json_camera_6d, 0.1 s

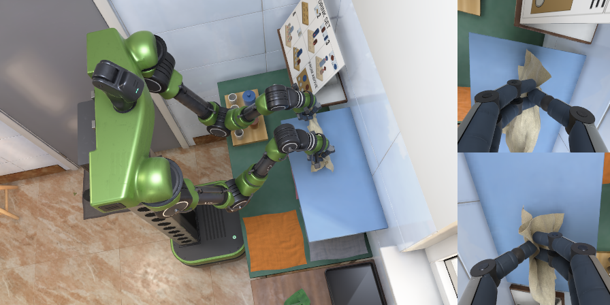R 341 12 1429, 41 33 85, -91 23 34, 0, tips 0 -5 141, 12 7 144, -12 6 144. L 313 -146 1501, 39 29 87, 89 -37 -28, 0, tips 0 2 140, 12 -6 145, -12 -2 143. Base. Camera 1825, -13 -38 -91
{"right": {"position": [0.341, 0.012, 1.429], "rotation": [0.088, 0.915, -0.393, -0.910, 0.234, 0.342], "gripper": 0.000, "thumb": [0.000, -0.005, 0.141], "index": [0.012, 0.007, 0.144], "middle": [-0.012, 0.006, 0.144]}, "left": {"position": [0.313, -0.146, 1.501], "rotation": [-0.247, -0.882, 0.401, 0.885, -0.374, -0.277], "gripper": 0.000, "thumb": [0.000, 0.002, 0.140], "index": [0.012, -0.006, 0.145], "middle": [-0.012, -0.002, 0.143]}, "base": [0.000, 0.000, 0.000]}

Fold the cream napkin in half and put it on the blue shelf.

{"right": {"position": [0.364, -0.001, 1.414], "rotation": [0.101, 0.921, -0.377, -0.841, 0.282, 0.462], "gripper": 0.000, "thumb": [0.000, 0.012, 0.132], "index": [0.012, -0.008, 0.137], "middle": [-0.012, -0.008, 0.138]}, "left": {"position": [0.335, -0.158, 1.486], "rotation": [-0.242, -0.889, 0.389, 0.820, -0.402, -0.407], "gripper": 0.000, "thumb": [0.000, -0.013, 0.132], "index": [0.012, 0.010, 0.137], "middle": [-0.012, 0.009, 0.138]}, "base": [0.000, 0.000, 0.000]}
